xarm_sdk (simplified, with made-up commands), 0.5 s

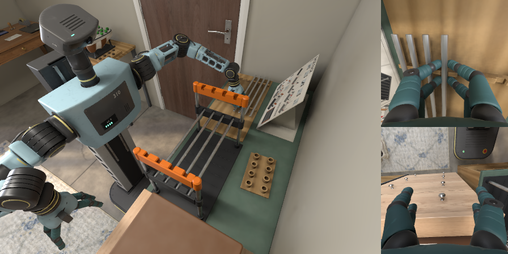R 302 -340 255, 0 0 -100, 0 100 0, 112, tips 19 -66 131, 19 66 131, -19 66 131, -19 -66 131. L 416 581 29, 26 2 -97, -96 -5 -26, 7, tips 19 11 131, 19 -12 131, -19 -12 131, -19 12 131. Base. Camera 707 -274 835, -41 52 -75, 83 55 -7
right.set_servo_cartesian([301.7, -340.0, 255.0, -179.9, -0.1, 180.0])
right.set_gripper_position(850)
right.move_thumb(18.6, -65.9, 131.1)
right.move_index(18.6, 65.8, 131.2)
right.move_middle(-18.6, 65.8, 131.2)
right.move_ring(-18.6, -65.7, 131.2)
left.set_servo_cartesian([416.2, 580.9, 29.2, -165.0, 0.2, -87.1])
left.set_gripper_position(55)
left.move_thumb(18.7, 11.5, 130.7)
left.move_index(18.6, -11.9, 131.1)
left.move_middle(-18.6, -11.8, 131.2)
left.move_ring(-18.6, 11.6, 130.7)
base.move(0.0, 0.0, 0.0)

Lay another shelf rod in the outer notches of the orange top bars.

right.set_servo_cartesian([301.7, -340.1, 255.0, -179.9, 0.0, 180.0])
right.move_thumb(18.6, -65.8, 131.2)
right.move_index(18.6, 65.7, 131.2)
right.move_middle(-18.6, 65.7, 131.2)
left.set_servo_cartesian([416.2, 581.0, 57.2, -165.0, 0.2, -87.0])
left.set_gripper_position(0)
left.move_thumb(18.8, -3.2, 124.1)
left.move_index(18.6, 10.6, 119.4)
left.move_middle(-18.6, 10.8, 119.6)
left.move_ring(-18.6, -9.9, 120.1)
base.move(0.1, -0.1, 0.0)
